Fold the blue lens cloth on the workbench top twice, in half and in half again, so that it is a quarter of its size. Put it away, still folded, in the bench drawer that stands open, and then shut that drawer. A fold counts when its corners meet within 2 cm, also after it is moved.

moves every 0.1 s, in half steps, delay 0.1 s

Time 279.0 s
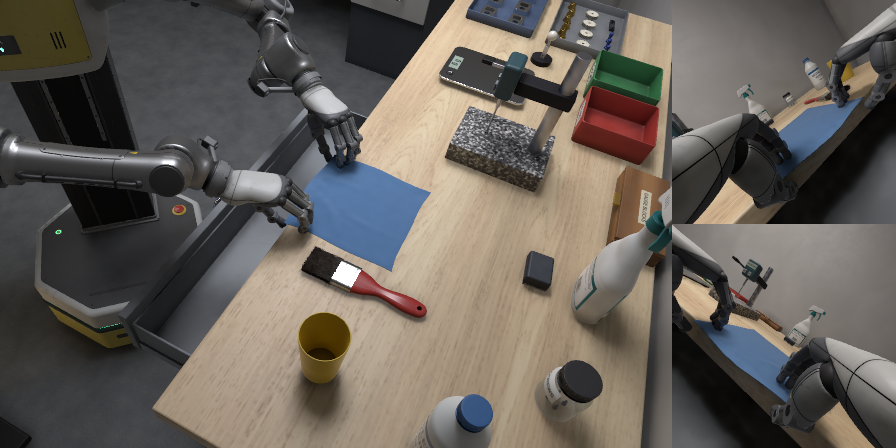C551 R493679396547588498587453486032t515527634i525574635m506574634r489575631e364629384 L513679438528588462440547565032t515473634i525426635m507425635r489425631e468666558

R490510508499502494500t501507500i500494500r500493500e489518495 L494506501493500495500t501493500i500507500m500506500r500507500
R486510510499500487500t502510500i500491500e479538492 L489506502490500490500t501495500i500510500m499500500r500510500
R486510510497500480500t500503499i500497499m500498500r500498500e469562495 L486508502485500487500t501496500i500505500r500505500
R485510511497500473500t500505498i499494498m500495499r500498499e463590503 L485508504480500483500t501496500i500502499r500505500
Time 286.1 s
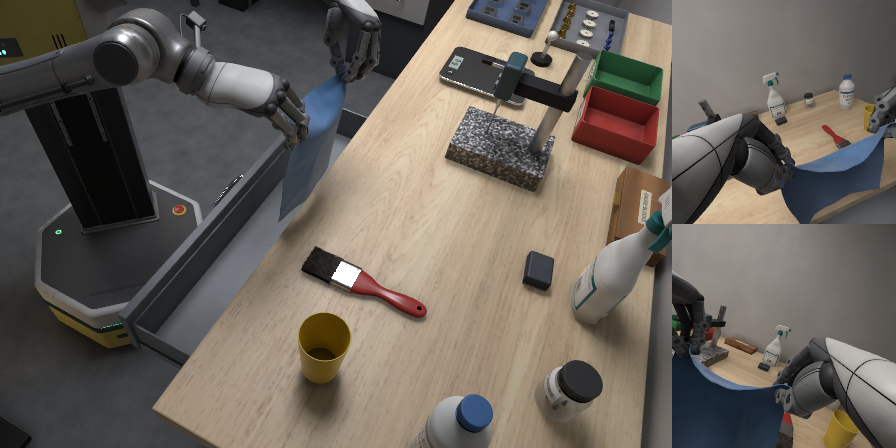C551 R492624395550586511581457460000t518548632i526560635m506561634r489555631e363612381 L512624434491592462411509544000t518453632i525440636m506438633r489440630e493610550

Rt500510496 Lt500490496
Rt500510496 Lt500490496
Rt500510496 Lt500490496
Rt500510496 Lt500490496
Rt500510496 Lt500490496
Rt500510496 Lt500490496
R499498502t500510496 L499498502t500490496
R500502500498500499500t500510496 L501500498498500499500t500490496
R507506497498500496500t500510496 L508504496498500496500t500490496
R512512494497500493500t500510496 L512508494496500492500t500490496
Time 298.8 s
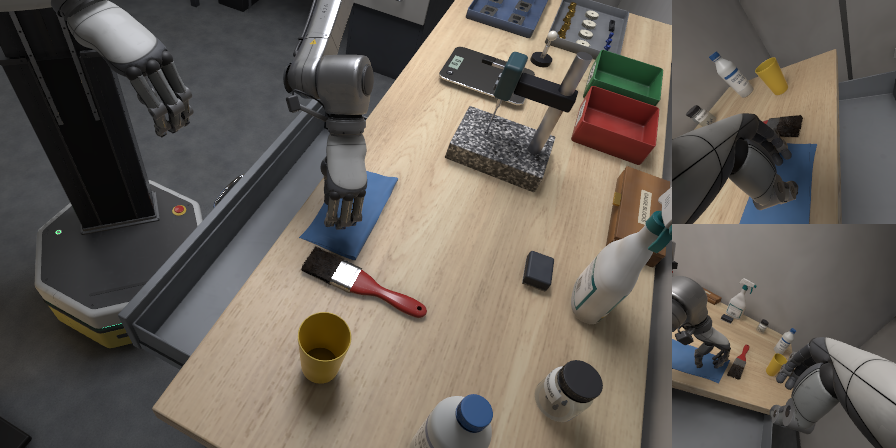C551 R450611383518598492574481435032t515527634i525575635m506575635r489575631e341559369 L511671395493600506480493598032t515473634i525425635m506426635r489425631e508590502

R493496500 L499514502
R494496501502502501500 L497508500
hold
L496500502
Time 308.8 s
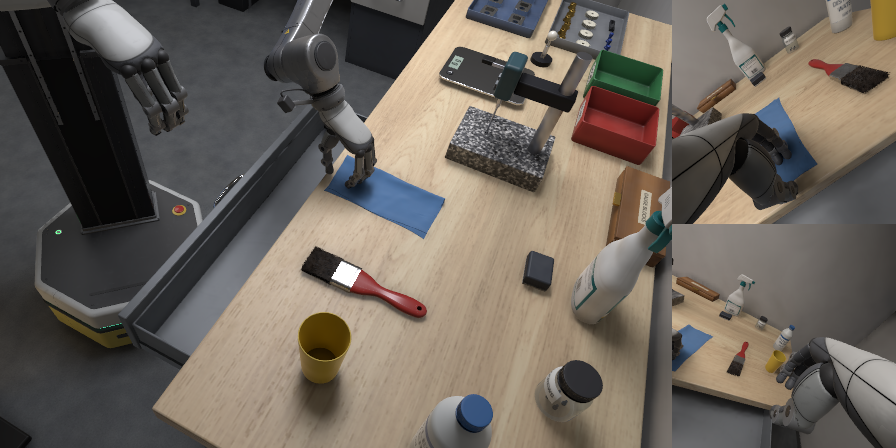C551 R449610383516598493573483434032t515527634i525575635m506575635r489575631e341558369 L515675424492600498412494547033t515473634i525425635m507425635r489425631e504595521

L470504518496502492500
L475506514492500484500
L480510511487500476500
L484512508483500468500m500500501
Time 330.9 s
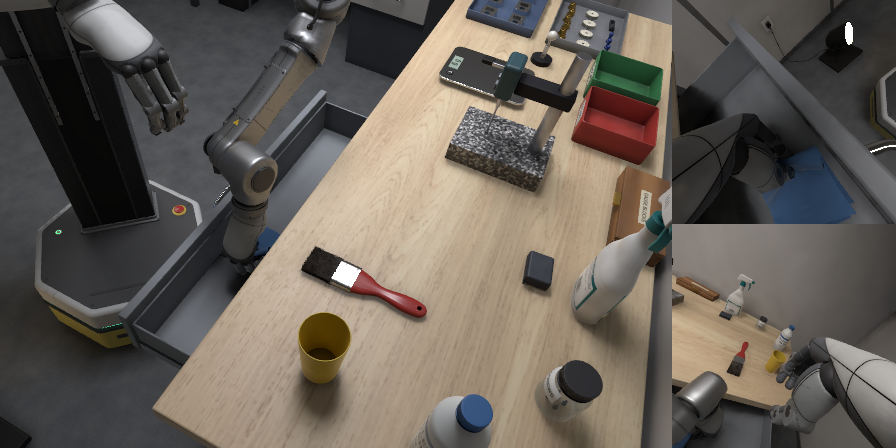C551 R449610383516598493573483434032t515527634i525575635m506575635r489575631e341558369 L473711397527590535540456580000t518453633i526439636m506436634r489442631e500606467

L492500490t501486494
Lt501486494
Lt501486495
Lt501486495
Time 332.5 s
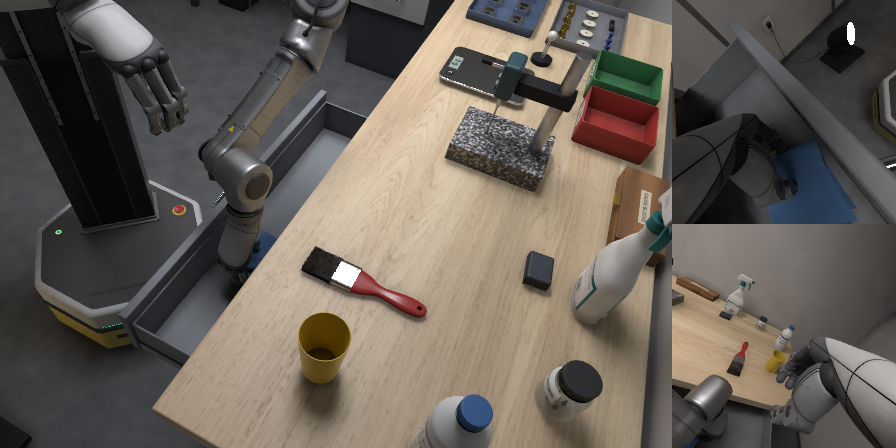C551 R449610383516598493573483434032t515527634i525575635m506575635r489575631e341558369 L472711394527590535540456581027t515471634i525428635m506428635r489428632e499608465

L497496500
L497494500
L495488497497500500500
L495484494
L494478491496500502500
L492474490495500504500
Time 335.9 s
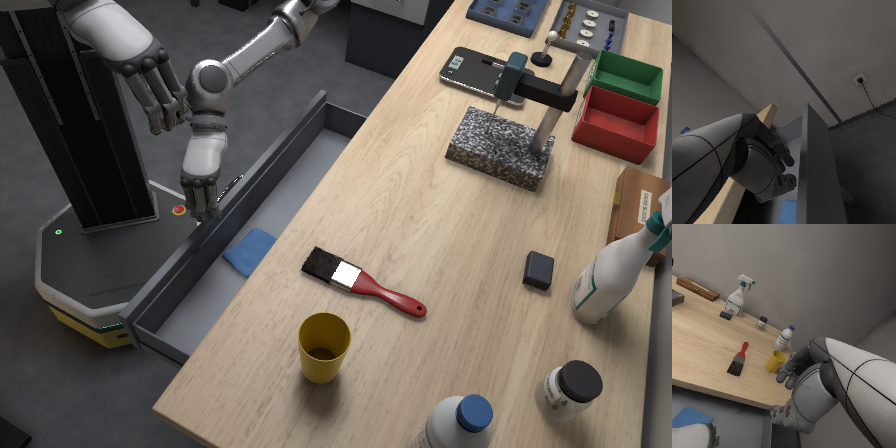C551 R449610383516598493573483434032t515527634i525575635m506575635r489575631e341558369 L451681399510595472502528596008t516464634i525439636m506440635r489443631e495625509

L439512528461462507500t501494500i500505500m500505500
L446526525465468505500t501494500
L457548519472476502500t501495500e386576554
L469570513477486498500t500498499i500502499e409552539
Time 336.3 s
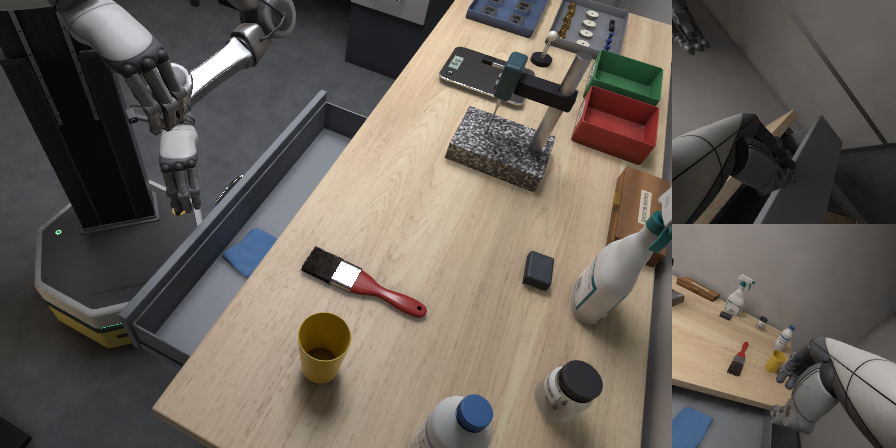C551 R449610383516598493573483434032t515527634i525575635m506575635r489575631e341558369 L439684404516586452477551583000t517458635i525444636m506445635r489445632e471650525

L480588508481494496500t501493497i499505498m500502499e433534526
L491592506483498496500t501487495i498508497m500504498e456522511
L500584503485500497500t501487496e479512495
Re503508500 L512566496486500495500t500497499i500502499m501500500e500506483
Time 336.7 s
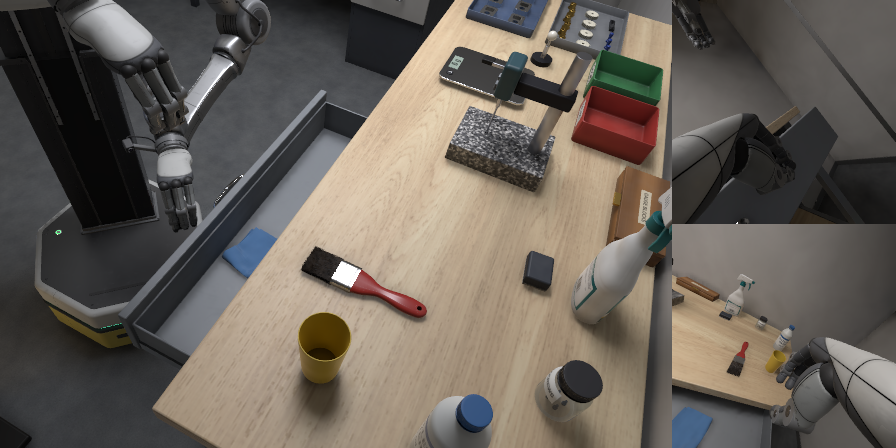C551 R449610383516598493573483434032t515527634i525575635m506575635r489575631e341558369 L437701405521578442475562574000t518455634i524445635m506447635r489445632e455658531

L529542486486498495500i500503499
L542524478486494495500t500498499i500502499
L553510474487488494500
L561506469486480492500
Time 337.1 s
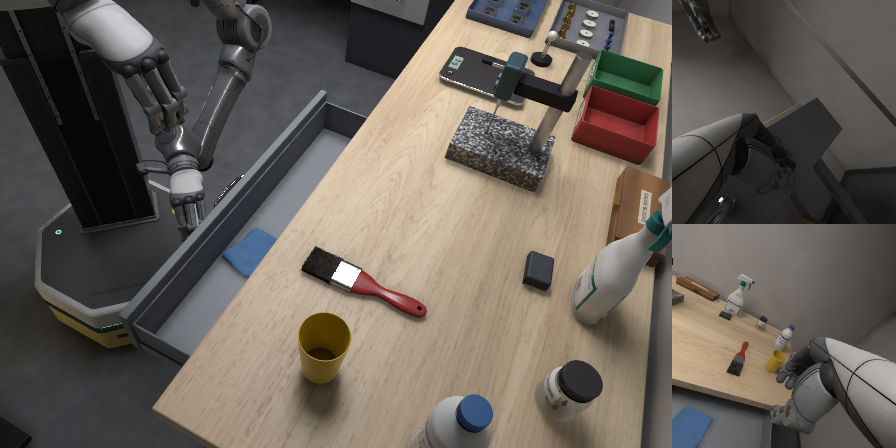C551 R449610383516598493573483434032t515527634i525575635m506575635r489575631e341559369 L443709401525571434475570567000t518456634i525445635m507446635r489449630e456659526

L571506465484474491500
L573504463483472493500i499503499
L573504466484470491500
L571504465484470491500
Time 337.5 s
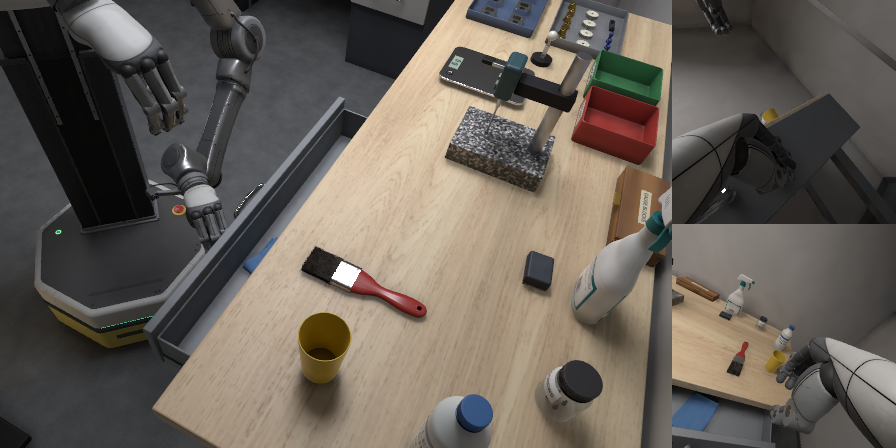C551 R449610383516598493573483434032t515527634i525575635m506575635r489575631e341559369 L456710394541562433470579554000t518456634i525445635m507446635r490449630e454663518

L569502465484472491500
L569502465485474490500
L567502467488478489500
L567502467490480490500m499500500
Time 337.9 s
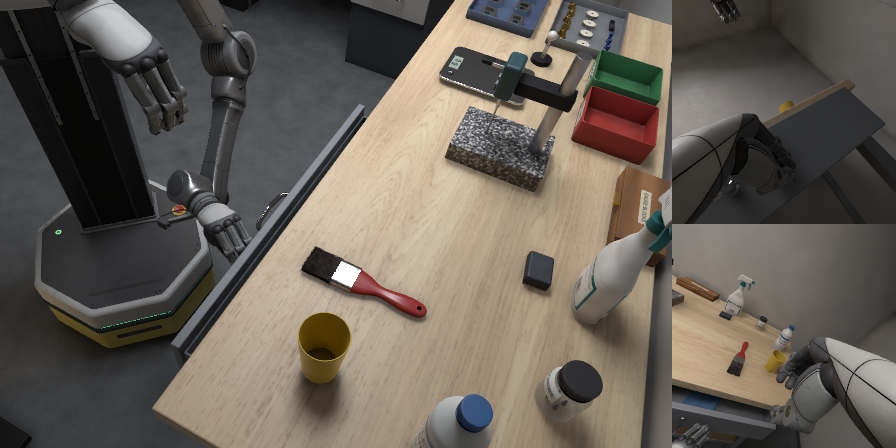C551 R448610383516598493573483434032t515527634i525575635m506575635r489575631e341559369 L470710388557551435467586539000t518456634i525445635m507447635r489450629e450667507

L567502467490482490500
L566500468491482491500
L560500471491484491500
L552500475493486493500
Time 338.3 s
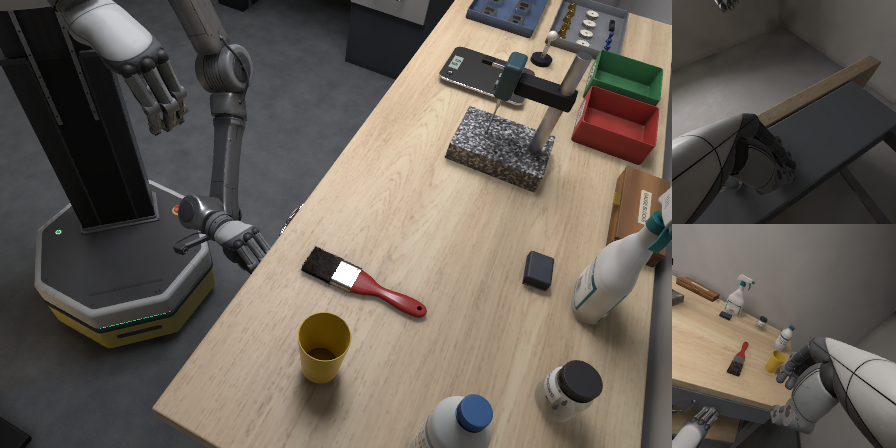C551 R449610383516598493573483434032t515527634i525575635m506575635r489575631e341559369 L483711381568542440469591529000t517456634i525445635m506448634r489449630e449668494

L540498482495490494500
L527498490497492498500
L513498495
Lt500496499
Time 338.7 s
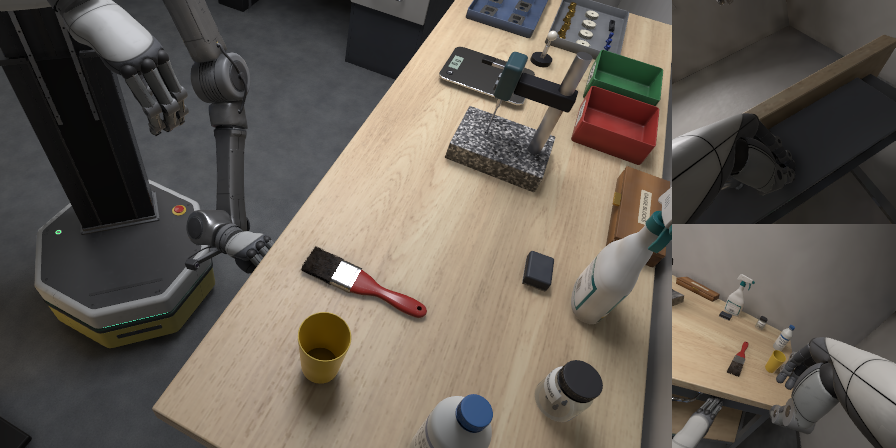C551 R449610383516598493573483434032t515527634i525575635m506575635r489575631e341559369 L489711378573537442471593523000t517456634i525445635m506448634r489448630e448667485

Lt500496499
Lt500496499
L506496499t500496499
L510496497t500496499
L513496495t500496499
L516498494t500496499
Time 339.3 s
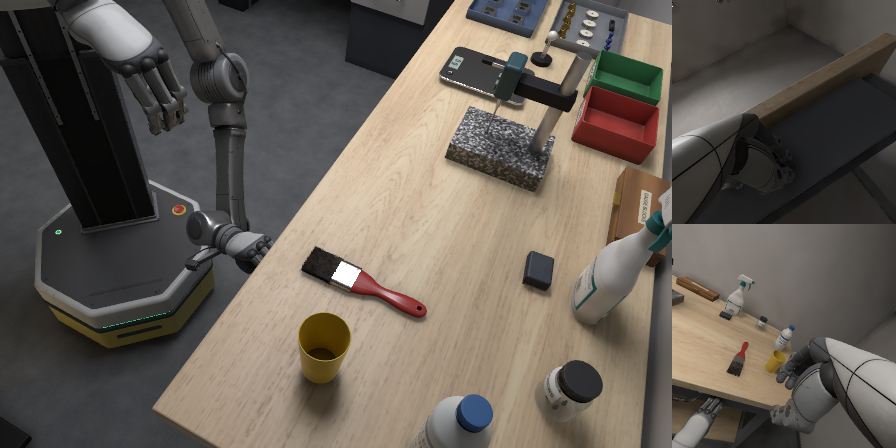C551 R449610383516598493573483434032t515527634i525575635m506575635r489575631e341559369 L490711378573537443470593523000t517456634i525445635m506448634r489448630e448667484

L516498494t500496499
L516496494t500496499
L513496495
L508496496t500497499
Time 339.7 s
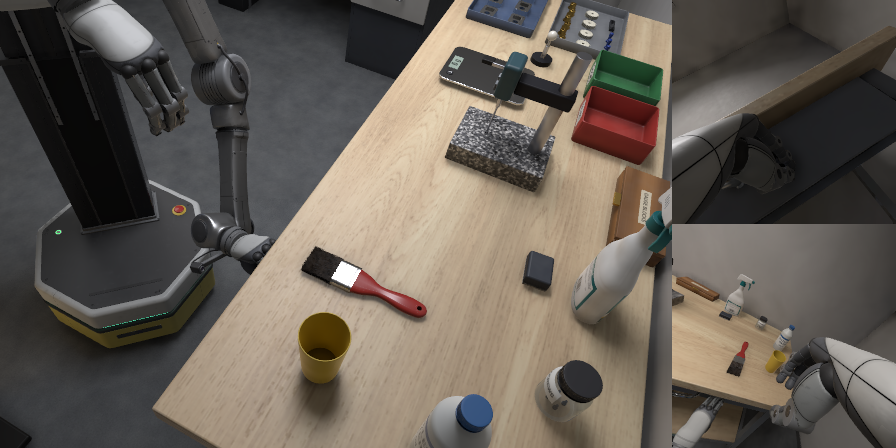C551 R449610383516598493573483434032t515527634i525575635m506575635r489575631e341559369 L493711377573537443470593523000t518456634i525445635m506446635r489446631e449666482

L505496496t500497499
L508496496t500497499
L512496494
L515498493
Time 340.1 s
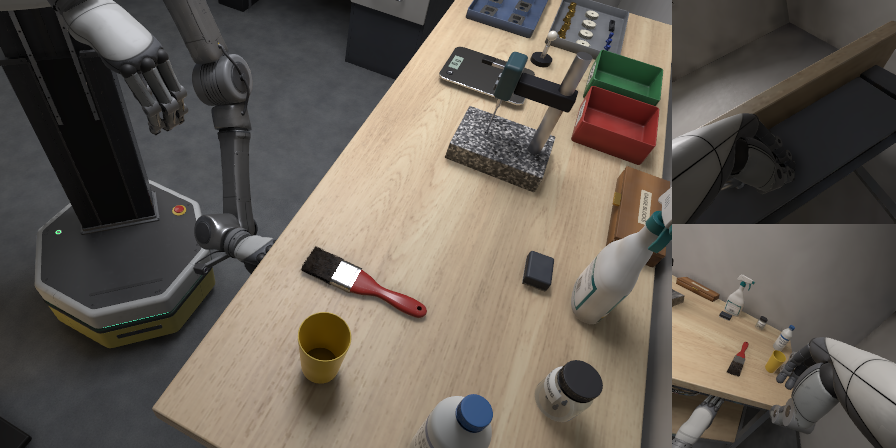C551 R448610383516598493573483434032t515527634i525575635m506575635r489575631e341559369 L494711376573537443470593523000t517456634i525445635m506448634r489447630e450666481

L517500493
L499500502
hold
Li500501500
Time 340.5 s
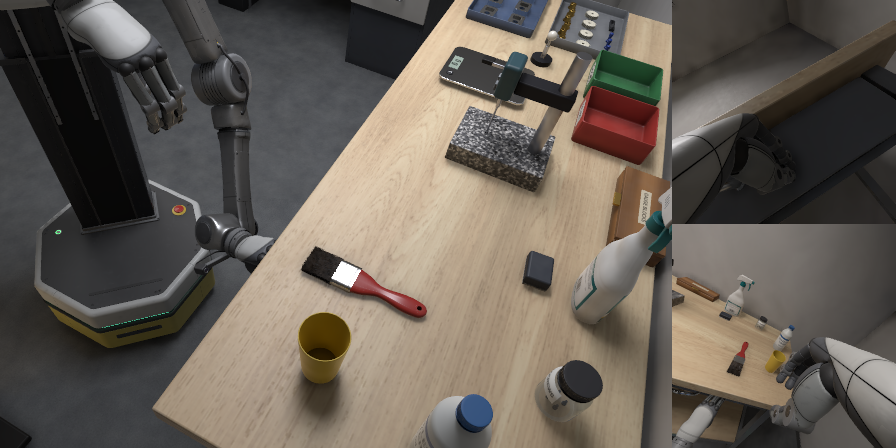C551 R448610383516598493573483434032t515527634i525575635m506575635r489575631e341559369 L494711376573538443470593523000t517457634i525446635m506448634r489448630e450666481

R495496504
hold
hold
L493496503t500498499i500501499m500497501r500496501
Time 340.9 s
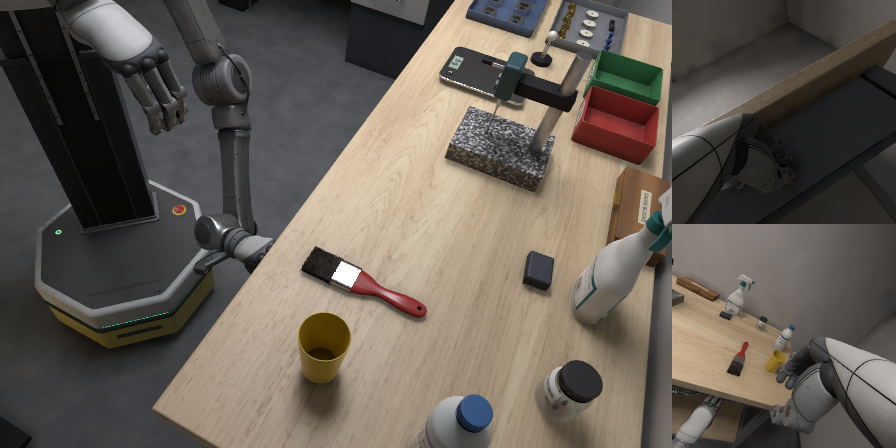C551 R448610383516598493573483434032t515527634i525575635m506575635r489575631e341559369 L494711376573538443470593523000t517456634i525445636m506448634r489447630e450666481

L483496510t499506500i501492501m501489502r499491501
L462498520t497516500i501482501m501484501r499480501
R496498502 L446498528t497520500i500481501m500482500r500477501
L430498536i499483499m500484500r500484500
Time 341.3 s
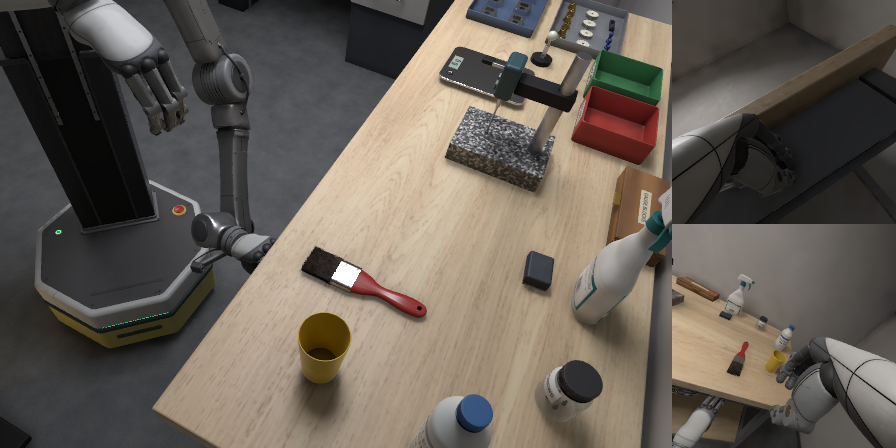C551 R449610383516598493573483434032t515527634i525575635m506575635r489575631e341559369 L491711378573538443470593523008t517462634i526438636m507438636r488438631e449667483

L424496539m500489500r500492499
L427498537
L436498531r500499500
L454500524t500501500
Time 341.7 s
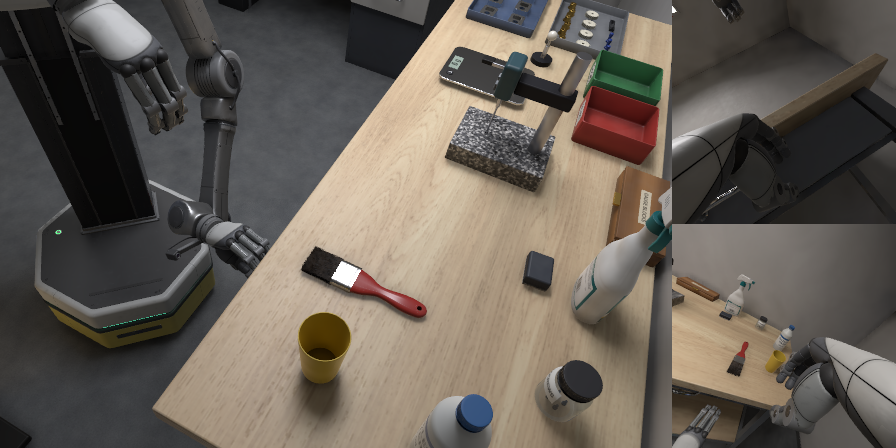C551 R448610383516598493573483434032t515527634i525575635m506575635r489575631e341559369 L477711385573538443470593523039t514476634i525422635m507422635r488421631e443670492

L470498515
hold
L493498503
hold
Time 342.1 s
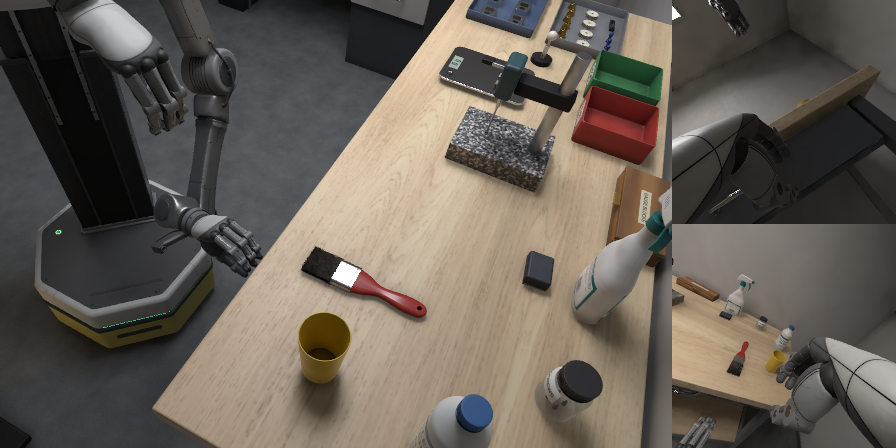C551 R449610383516598493573483434032t515527634i525575635m506575635r489575631e341559369 L470711388573538443470593523040t514477634i525421635m507421635r488421631e440671495

hold
hold
hold
hold
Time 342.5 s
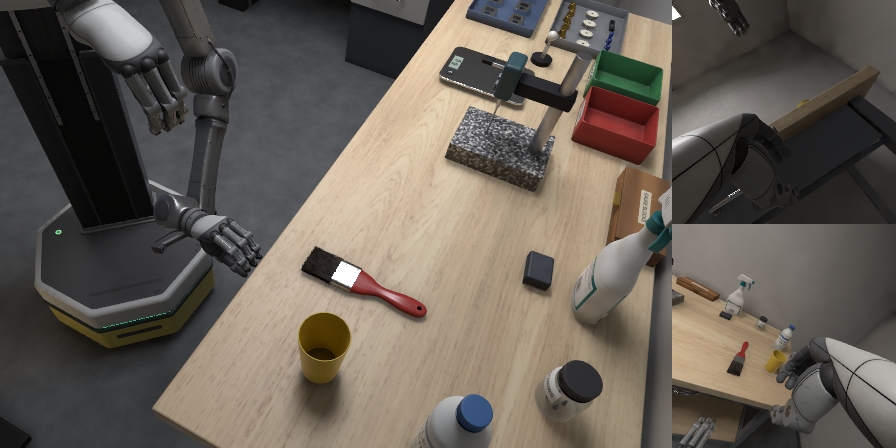C551 R449610383516598493573483434032t515527634i525575635m506575635r489575631e341559369 L470711388573538443470593523040t514477634i525421635m507421635r488421631e440671495

hold
hold
hold
hold
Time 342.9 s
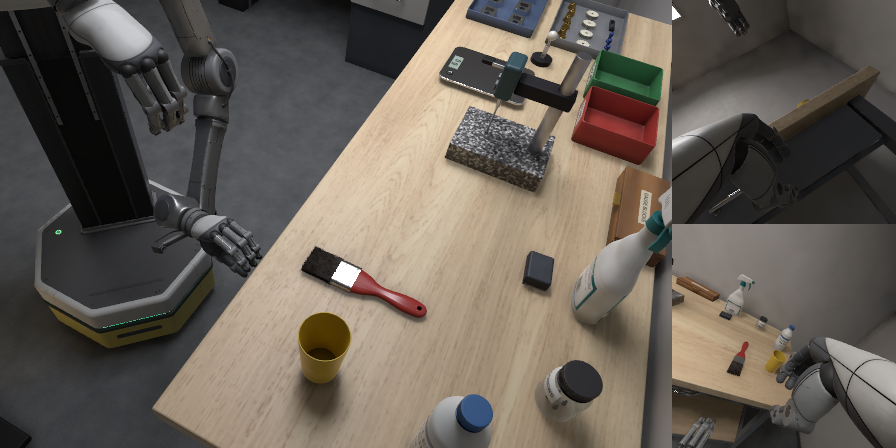C551 R449610383516598493573483434032t515527634i525575635m506575635r489575631e341559369 L470711388573538443470593523040t514477634i525421635m507421635r488421631e440671495

done
